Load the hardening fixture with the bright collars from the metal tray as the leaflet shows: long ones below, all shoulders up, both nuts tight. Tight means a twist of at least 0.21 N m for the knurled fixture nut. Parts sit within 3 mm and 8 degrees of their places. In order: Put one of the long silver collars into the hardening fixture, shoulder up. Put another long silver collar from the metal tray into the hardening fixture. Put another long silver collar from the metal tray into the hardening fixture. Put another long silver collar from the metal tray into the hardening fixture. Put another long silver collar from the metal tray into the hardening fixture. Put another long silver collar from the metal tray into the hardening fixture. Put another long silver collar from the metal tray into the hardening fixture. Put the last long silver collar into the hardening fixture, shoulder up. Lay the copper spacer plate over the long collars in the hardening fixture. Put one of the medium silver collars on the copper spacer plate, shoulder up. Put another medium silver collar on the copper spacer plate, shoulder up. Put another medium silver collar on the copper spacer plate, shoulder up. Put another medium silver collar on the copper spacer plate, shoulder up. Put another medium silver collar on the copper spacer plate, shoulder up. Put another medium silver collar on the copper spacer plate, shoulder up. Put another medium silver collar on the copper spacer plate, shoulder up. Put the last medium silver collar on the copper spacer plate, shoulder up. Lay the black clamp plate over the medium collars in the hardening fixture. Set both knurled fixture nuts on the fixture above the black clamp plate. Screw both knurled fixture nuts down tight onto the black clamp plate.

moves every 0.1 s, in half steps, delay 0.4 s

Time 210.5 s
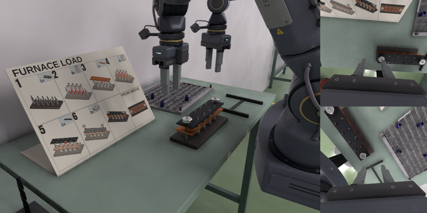C523 R552558474499600500455500589044e611453452 L510558417501600499560500580044e530464350

done
